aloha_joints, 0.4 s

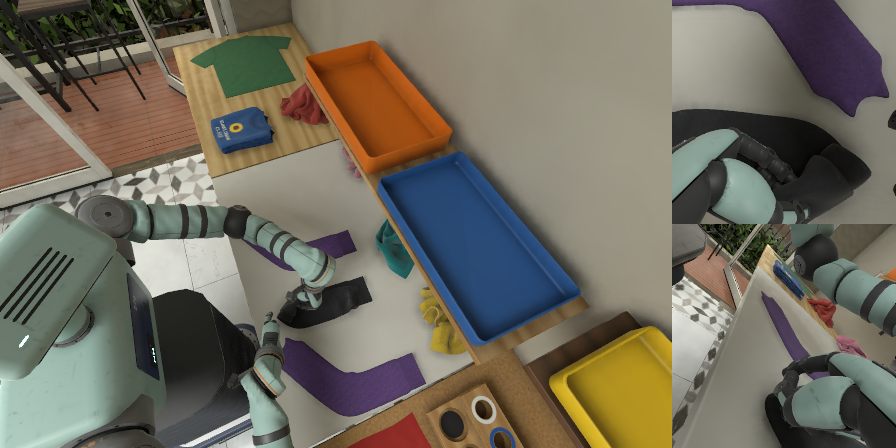R joints 40 57 -53 141 60 -62 35, 328 -60 828, 6 16 -98, 38 91 18, 0, tips 28 65 79, 24 93 102, 5 34 54. L joints 64 15 -45 85 117 -141 78, 415 5 815, -59 39 -71, -44 58 68, 11, tips 13 -27 105, 18 -50 105, 3 -51 105. Torso joints 194. Base. Camera 403 -276 1696, 21 46 -86, 91 -40 1
[1.112, 0.270, -0.791, 1.483, 2.035, -2.456, 1.353, 0.14, 0.013, -0.027, 0.105, 0.018, -0.050, 0.105, 0.003, -0.051, 0.105, 0.691, 0.995, -0.917, 2.468, 1.055, -1.090, 0.602, 0.00, 0.028, 0.065, 0.079, 0.024, 0.093, 0.102, 0.005, 0.034, 0.054, 0.194, 0.000, 0.000, 0.000]

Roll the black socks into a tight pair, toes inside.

[1.232, 0.236, -0.896, 1.270, 2.175, -2.461, 1.365, 0.10, 0.013, -0.029, 0.104, 0.017, -0.049, 0.105, 0.003, -0.050, 0.105, 0.691, 0.994, -0.918, 2.470, 1.054, -1.092, 0.604, 0.00, 0.028, 0.065, 0.079, 0.024, 0.092, 0.101, 0.005, 0.034, 0.054, 0.194, 0.000, 0.000, 0.000]
